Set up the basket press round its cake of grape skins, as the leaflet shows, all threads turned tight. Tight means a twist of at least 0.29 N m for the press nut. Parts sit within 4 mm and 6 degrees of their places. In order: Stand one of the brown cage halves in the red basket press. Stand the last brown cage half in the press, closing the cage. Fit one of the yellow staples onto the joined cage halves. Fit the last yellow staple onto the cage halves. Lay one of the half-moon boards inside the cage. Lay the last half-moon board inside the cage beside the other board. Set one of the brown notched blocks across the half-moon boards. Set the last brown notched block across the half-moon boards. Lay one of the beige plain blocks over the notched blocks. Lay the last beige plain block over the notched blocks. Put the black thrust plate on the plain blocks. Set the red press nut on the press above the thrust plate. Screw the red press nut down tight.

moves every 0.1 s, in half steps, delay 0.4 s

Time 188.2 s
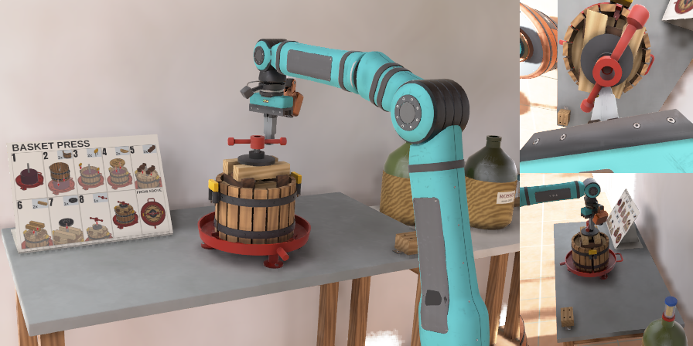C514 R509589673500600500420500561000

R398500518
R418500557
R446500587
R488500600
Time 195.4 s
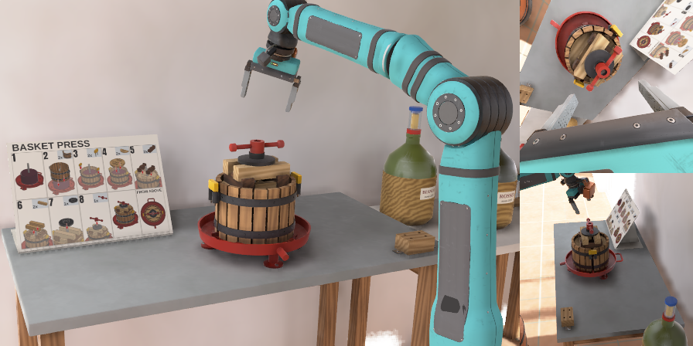C514 R503560665480594528405475518110

hold
hold
hold
hold
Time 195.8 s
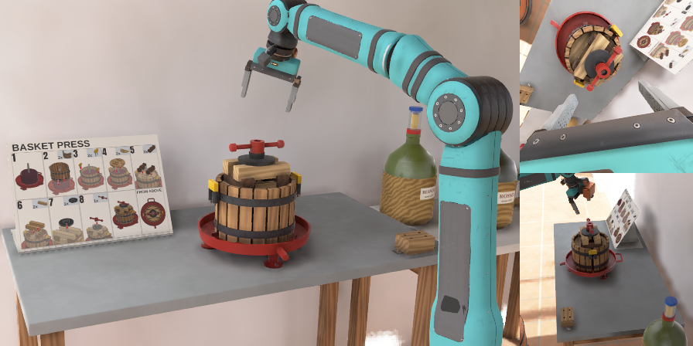C514 R503560665480594528405475518110

done
